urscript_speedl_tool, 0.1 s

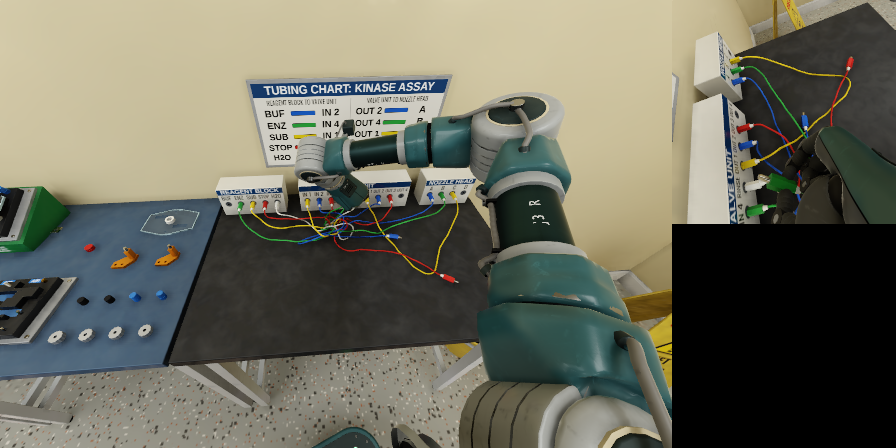R 40 433 549, -5 65 75, 82 46 -34, 0, tips 16 36 105, 18 57 108, 7 45 63, -10 43 56, -22 42 51. Base. Head -24 46. Camera 597, 0 72 69, 100 0 0

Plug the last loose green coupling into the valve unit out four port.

speedl(in_tool([0.027, 0.031, 0.003, -0.10, 0.35, 0.45]), a=5)
rq_move(255)
set_thumb([0.000, 0.000, 0.000])
set_index([0.000, 0.000, 0.000])
set_middle([0.000, 0.000, 0.000])
set_ring([0.000, 0.000, 0.000])
set_little([0.000, 0.000, 0.000])
set_base([0.000, 0.000, 0.00])
set_head([0.00, 0.00])
